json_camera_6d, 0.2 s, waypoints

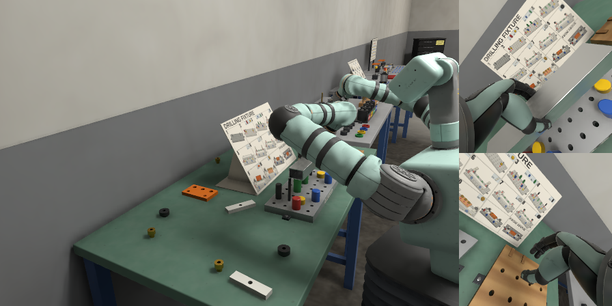R 414 -123 1438, 4 94 34, -72 -21 67, 34, tips 13 16 104, 20 63 106, 6 63 105. L 292 19 1191, 4 94 34, 84 15 -52, 43, tips 13 -12 104, 19 -68 105, 4 -68 105. Base. Camera 589, -4 -94 -34
{"right": {"position": [0.414, -0.123, 1.438], "rotation": [-0.697, 0.270, -0.664, -0.716, -0.210, 0.666], "gripper": 0.034, "thumb": [0.013, 0.016, 0.104], "index": [0.020, 0.063, 0.106], "middle": [0.006, 0.063, 0.105]}, "left": {"position": [0.292, 0.019, 1.191], "rotation": [0.539, -0.310, 0.783, 0.841, 0.154, -0.519], "gripper": 0.043, "thumb": [0.013, -0.012, 0.104], "index": [0.019, -0.068, 0.105], "middle": [0.004, -0.068, 0.105]}, "base": [0.000, 0.000, 0.000]}

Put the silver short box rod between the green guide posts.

{"right": {"position": [0.414, -0.123, 1.438], "rotation": [-0.697, 0.271, -0.664, -0.716, -0.210, 0.666], "gripper": 0.034, "thumb": [0.012, 0.016, 0.104], "index": [0.020, 0.062, 0.106], "middle": [0.006, 0.062, 0.105]}, "left": {"position": [0.302, 0.034, 1.203], "rotation": [0.514, -0.319, 0.796, 0.856, 0.142, -0.497], "gripper": 0.029, "thumb": [0.017, -0.052, 0.090], "index": [0.018, -0.046, 0.100], "middle": [0.004, -0.047, 0.098]}, "base": [0.000, 0.000, 0.000]}
